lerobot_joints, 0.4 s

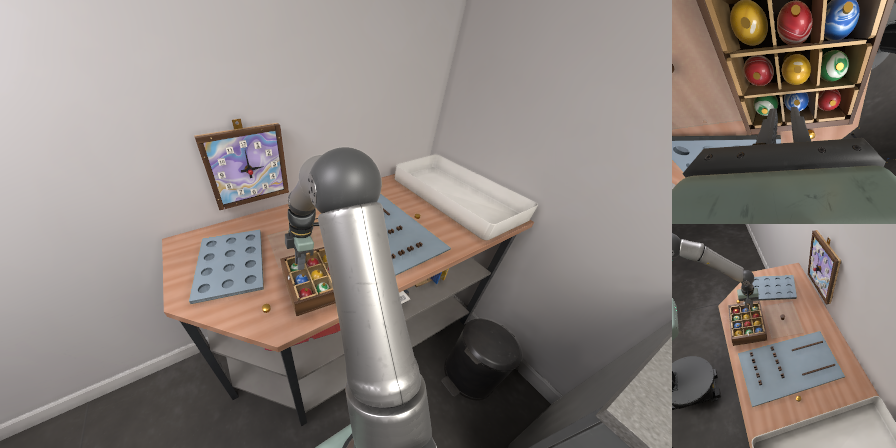R joints 12 34 4 97 7 51 83, 568 -60 92, -2 13 -99, -99 11 4, 19. Torso joints 530. Camera 8 109 703, 69 -37 -62, -47 -88 0
{"j1.pos": 12.3, "j2.pos": 34.4, "j3.pos": 3.7, "j4.pos": 97.0, "j5.pos": 6.6, "j6.pos": 51.5, "j7.pos": 83.3, "grip.pos": 17, "t1.pos": 529.6}

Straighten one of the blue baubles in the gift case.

{"j1.pos": 16.8, "j2.pos": 33.2, "j3.pos": 6.1, "j4.pos": 100.6, "j5.pos": 11.0, "j6.pos": 51.4, "j7.pos": 77.8, "grip.pos": 17, "t1.pos": 529.6}
